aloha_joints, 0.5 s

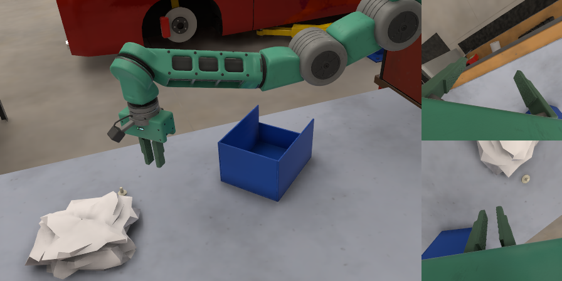R joints 52 2 54 45 135 128 84, 327 -658 108, -1 1 -100, -3 -100 -1, 20. L joints -29 7 51 53 123 144 151, 476 -23 178, 0 0 -100, 0 -100 0, 104. Torso joints 549. Base. Camera 935 -169 686, -72 -40 -56, -44 89 -7
[-0.498, 0.117, 0.898, 0.925, 2.145, 2.517, 2.643, 1.00, 0.913, 0.035, 0.949, 0.783, 2.352, 2.227, 1.467, 0.19, 0.549, 0.000, 0.000, 0.000]

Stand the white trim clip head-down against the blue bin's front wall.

[-0.498, 0.118, 0.899, 0.922, 2.143, 2.519, 2.641, 1.00, 0.984, 0.584, 0.514, 0.472, 2.525, 1.909, 1.588, 0.19, 0.549, 0.000, 0.000, 0.000]
